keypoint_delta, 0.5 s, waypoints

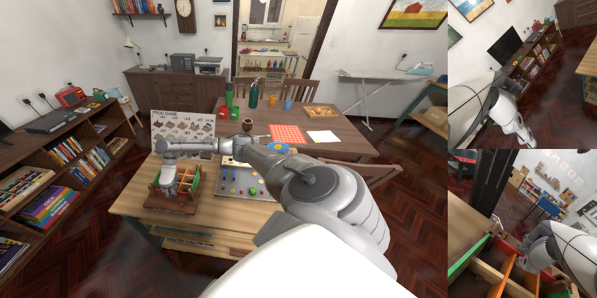R -241 646 397, -1 100 -6, -12 -6 -99, 1, tips 17 40 134, 26 58 136, 7 58 135, -11 41 66. L -510 226 -142, 0 100 0, 84 -1 -55, 104, tips 9 10 133, 25 -112 135, 6 -113 135, -11 -113 131. Base. Head -42 42. Camera 718, 0 67 74, 100 0 0

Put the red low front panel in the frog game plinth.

R500522500499500496501500504t502514495i498493498m499494496r500501499 L501500500499500500500500501 B500500500
